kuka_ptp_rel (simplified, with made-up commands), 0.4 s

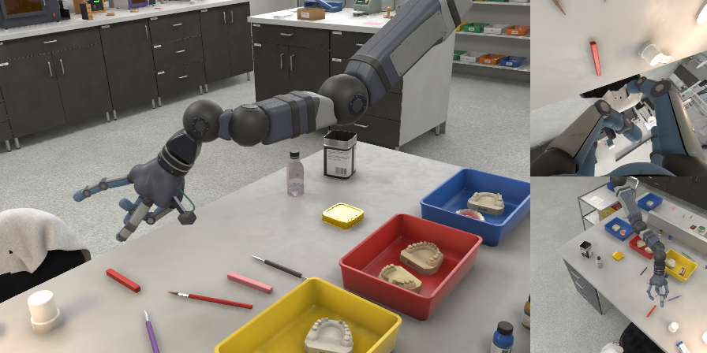R joints 17 50 49 35 -57 -7, 615 -307 136, 45 -46 -77, 54 -55 64, 54, tips 0 28 101, 28 0 146, 0 98 141, -28 0 146. Torso joints 442. Camera 1025 466 600, -64 -64 -41, -69 72 -5

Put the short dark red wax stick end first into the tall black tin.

PTP_REL {A1 0.02, A2 -0.03, A3 0.07, A4 0.01, A5 -0.04, A6 -0.04}
GRIP(54.3)
SET_torso({t1 -36.8})
